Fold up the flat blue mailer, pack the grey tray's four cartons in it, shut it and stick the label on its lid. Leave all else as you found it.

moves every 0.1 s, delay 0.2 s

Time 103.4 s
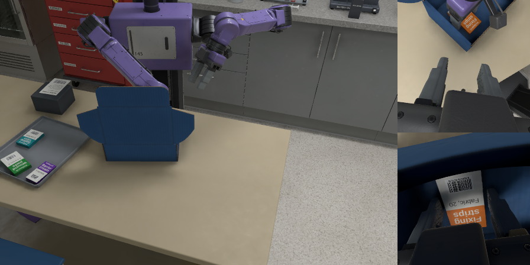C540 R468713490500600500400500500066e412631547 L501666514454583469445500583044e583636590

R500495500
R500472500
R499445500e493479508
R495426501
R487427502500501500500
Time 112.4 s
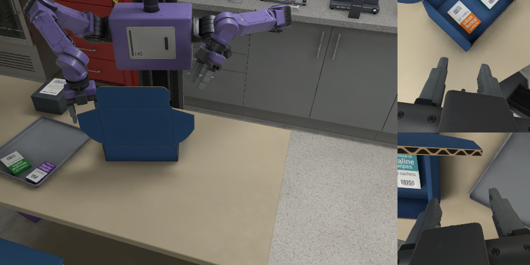C540 R403683489501600500405500468069e362617562 L501666514454583469445500583044e583637590

R423513479500482501500e475525500
R425516475500482501500e483527495
R426516473500482501500e490528490
R426517472500482501500e497529486
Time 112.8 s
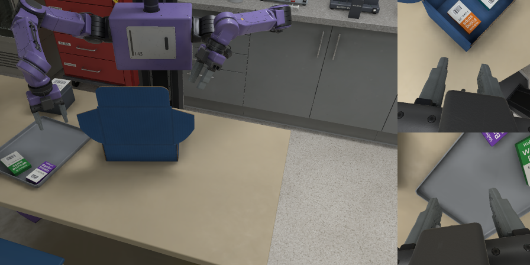C540 R375687483501600500416501446069e351625563 L501666514454583469445500583044e583636590

R426517472500482501500e505531481
R430516473500483501500
R452512482499488501500
hold
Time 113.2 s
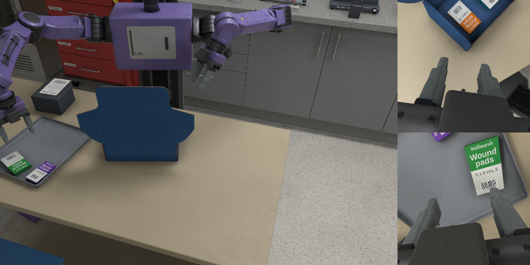C540 R349693473501600501430501429072e352636557 L501666514454583469445500583044e583637590

R496501497
hold
hold
R505517495
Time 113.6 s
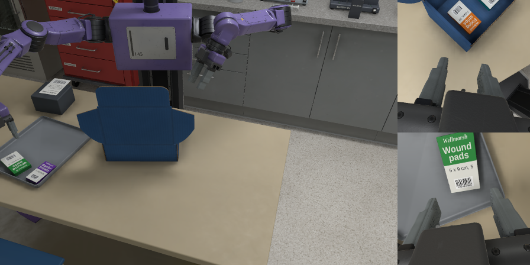C540 R343694471500600500433500426072e354639554 L501666514454583469445500583044e583637590

R510533491500500500497
R511542491
R508539494
R504531497
